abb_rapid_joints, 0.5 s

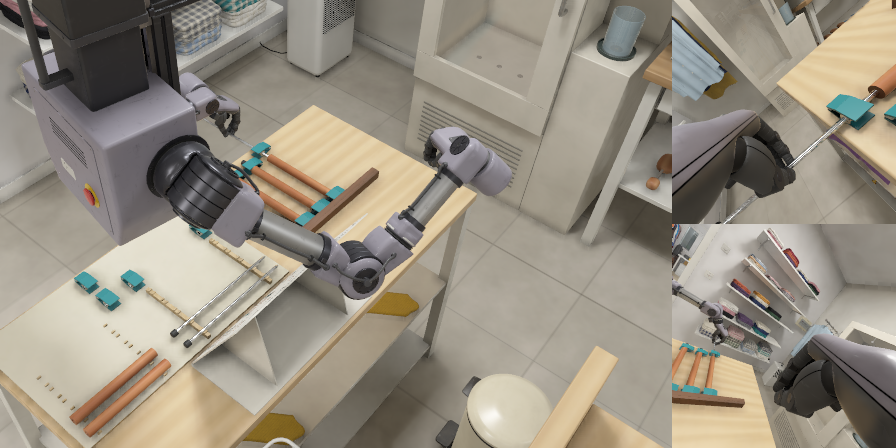R joints 39 27 88 87 -90 -49, 602 -250 1143, 17 47 -87, 30 81 50, 0, tips 13 40 124, 21 50 125, 5 49 125, -12 41 60, -27 39 55. L joints 7 21 83 19 -53 2, 518 425 819, 0 0 -100, -100 -7 0, 2, tips 15 -37 124, 21 -55 125, 5 -53 125, -12 -43 56, -28 -40 51. Torso joints 533. Base. Camera -418 -1001 2231, 48 49 -73, 75 -66 5
T_ROB_R: MoveAbsJ [39.3,27.2,87.8,86.8,-90.0,-48.8], vmax, fine, tool0;
T_ROB_R: g_MoveTo 0.0;
T_ROB_R: Set_thumb [13.3,39.9,123.9];
T_ROB_R: Set_index [20.7,50.2,125.0];
T_ROB_R: Set_middle [5.0,49.3,125.0];
T_ROB_R: Set_ring [-11.6,41.5,60.0];
T_ROB_R: Set_little [-27.3,38.6,55.1];
T_ROB_L: MoveAbsJ [6.6,20.9,83.1,19.4,-53.0,2.2], vmax, fine, tool0;
T_ROB_L: g_MoveTo 2.3;
T_ROB_L: Set_thumb [14.9,-36.9,123.8];
T_ROB_L: Set_index [21.2,-55.4,125.1];
T_ROB_L: Set_middle [5.0,-53.2,124.9];
T_ROB_L: Set_ring [-11.8,-43.1,55.6];
T_ROB_L: Set_little [-27.7,-40.1,51.1];
Set_torso [533.5];
Set_base [0.0,0.0,0.0];

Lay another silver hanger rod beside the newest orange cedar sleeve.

T_ROB_R: MoveAbsJ [39.2,27.1,87.9,86.8,-89.9,-48.7], vmax, fine, tool0;
T_ROB_R: g_MoveTo 0.1;
T_ROB_R: Set_thumb [13.5,43.2,122.9];
T_ROB_R: Set_index [20.7,48.7,124.4];
T_ROB_R: Set_middle [5.0,48.0,124.4];
T_ROB_R: Set_ring [-11.6,41.2,59.5];
T_ROB_R: Set_little [-27.4,38.6,55.1];
T_ROB_L: MoveAbsJ [7.4,15.6,84.2,13.9,-54.6,3.2], vmax, fine, tool0;
T_ROB_L: g_MoveTo 0.0;
T_ROB_L: Set_thumb [15.8,-56.4,116.0];
T_ROB_L: Set_index [20.1,-47.9,122.2];
T_ROB_L: Set_middle [5.0,-41.4,118.3];
T_ROB_L: Set_ring [-11.7,-43.2,55.6];
T_ROB_L: Set_little [-27.5,-40.2,51.1];
Set_base [0.0,-0.1,0.0];
